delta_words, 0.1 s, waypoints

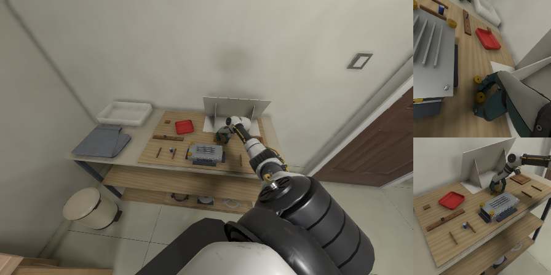R 110 692 641, 0 100 0, -77 0 63, 39, tips 15 20 124, 24 73 125, 6 73 125, -10 41 62, -21 40 58. Base. Head -39 45. Camera 719, 0 72 70, 100 0 0

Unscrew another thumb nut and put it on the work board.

R left 2 up 53 near 1 tipaway 0 close 1t500499500i500501500m501501500r500500503l500500502 B500500500 E502500
